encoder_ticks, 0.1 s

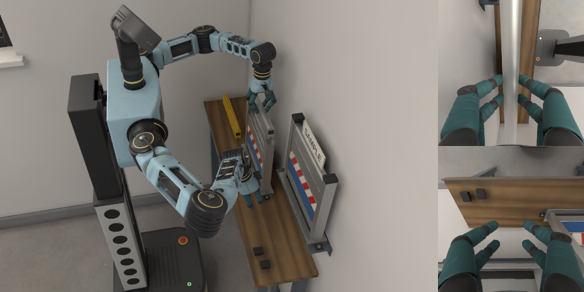R joints 102 69 -123 137 57 -66 -15, 396 -225 192, 33 1 -95, -1 100 0, 39, tips 19 -28 131, 19 27 131, -19 27 131, -19 -27 131. L joints 89 28 -77 91 91 -100 63, 488 77 340, 0 -5 -100, -100 0 0, 18, tips 19 17 130, 19 -18 131, -19 -18 131, -19 17 131. Torso joints 762. Base. Camera 125 -1087 1309, 12 71 -69, 98 -19 -1
3203,2835,654,3607,2698,1296,1880,39,19,-28,131,19,27,131,-19,27,131,-19,-27,131,3066,2369,1170,3086,3085,912,2770,18,19,17,130,19,-18,131,-19,-18,131,-19,17,131,762,0,0,2048

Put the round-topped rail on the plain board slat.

3203,2835,654,3607,2697,1296,1880,39,19,-28,131,19,27,131,-19,27,131,-19,-28,131,3063,2374,1168,3094,3078,918,2771,4,19,-6,120,19,17,110,-19,17,110,-19,-17,111,762,0,0,2048
